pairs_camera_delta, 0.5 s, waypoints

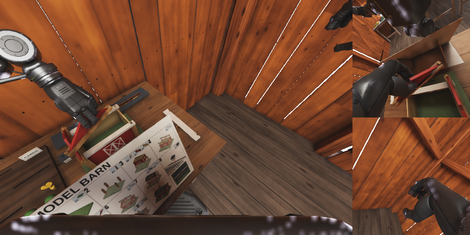R 371 -188 308, -9 13 99, -15 -98 11, 40, tips 15 20 124, 21 74 125, 4 74 125, -12 75 122, -27 77 109. L -290 16 433, -5 59 80, -86 -43 27, 2, tips 17 -41 124, 22 -59 124, 3 -56 121, -10 -40 66, -22 -39 60. Base. Head 0 52. Camera 1423, 0 -60 -80

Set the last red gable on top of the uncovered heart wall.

R: position x=+0 y=+0 z=+0 grip=+1 thumb thumb_x=+0 thumb_y=+0 thumb_z=+0 index index_x=+0 index_y=-1 index_z=+0 middle middle_x=+0 middle_y=+0 middle_z=+0 ring ring_x=+0 ring_y=+0 ring_z=+0 little little_x=+0 little_y=+0 little_z=+0 | L: position x=+20 y=-35 z=+60 rotation rx=-0.3 ry=-20.1 rz=-24.5 grip=-2 thumb thumb_x=+1 thumb_y=-16 thumb_z=-6 index index_x=-1 index_y=+8 index_z=-3 middle middle_x=+1 middle_y=+7 middle_z=-3 ring ring_x=+0 ring_y=+0 ring_z=-1 little little_x=+1 little_y=+0 little_z=-1 | base forward=+0 left=+0 turn_left=+0.0
